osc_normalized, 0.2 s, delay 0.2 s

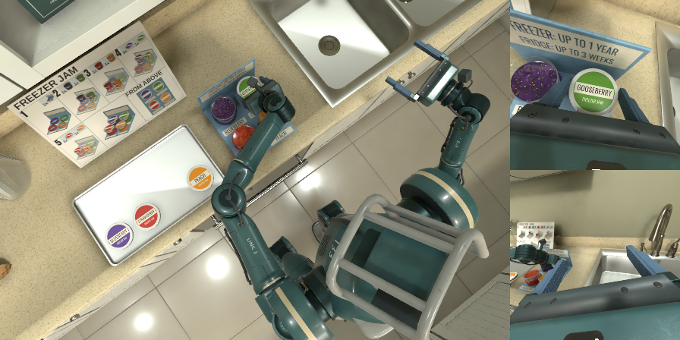R 373 -395 295, 97 25 -7, 26 -95 16, 110. L 626 -77 75, 71 0 -71, 0 -100 0, 86. Base. Camera 258 185 1239, 13 -10 -99, -60 -80 0

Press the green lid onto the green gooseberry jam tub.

[0.000, 0.000, 0.000, 0.000, 0.000, 0.000, -1.00, -0.001, 0.002, 0.009, -0.008, -0.002, 0.000, -0.84, 0.000, 0.000, 0.000]
